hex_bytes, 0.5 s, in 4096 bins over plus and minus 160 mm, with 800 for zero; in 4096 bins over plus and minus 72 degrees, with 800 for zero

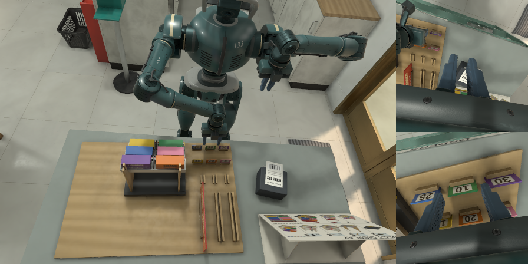R 153 1020 605, 1 100 -9, 100 0 4, 56. L 325 701 673, -1 100 1, 100 1 5, 16. Base. Camera 1086, 7 84 54, 100 -9 0

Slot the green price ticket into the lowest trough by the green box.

8137FD92B8008008007D0800800800800800800DB6800800800
